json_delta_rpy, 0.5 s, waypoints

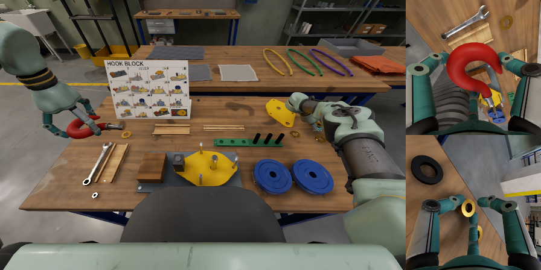R 614 -625 854, 0 -83 -56, -87 -28 41, 32, tips 0 -27 146, 15 9 143, -23 13 146. L 409 387 1042, 0 0 -100, 100 9 0, 93, tips 0 56 146, 46 -27 146, -47 -27 146. Base. Head 0 50. Camera 104 2 1365, 64 0 -77, 0 -100 0

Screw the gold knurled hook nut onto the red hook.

{"right": {"position": {"x": -11.3, "y": 13.3, "z": 57.1}, "rotation": {"roll": 4.6, "pitch": 0.2, "yaw": -2.8}, "grip": 0.09, "thumb": {"thumb_x": 0.0, "thumb_y": 11.6, "thumb_z": -4.0}, "index": {"index_x": -4.2, "index_y": -2.0, "index_z": -2.2}, "middle": {"middle_x": 11.0, "middle_y": -11.5, "middle_z": -6.0}}, "left": {"position": {"x": -31.0, "y": -79.3, "z": -67.9}, "rotation": {"roll": -0.1, "pitch": -0.3, "yaw": 2.5}, "grip": 0.55, "thumb": {"thumb_x": 0.0, "thumb_y": -46.5, "thumb_z": -13.4}, "index": {"index_x": -54.0, "index_y": 34.6, "index_z": -29.0}, "middle": {"middle_x": 54.1, "middle_y": 34.6, "middle_z": -28.0}}, "base": {"forward": 0.0, "left": -0.2, "turn_left": 0.0}}
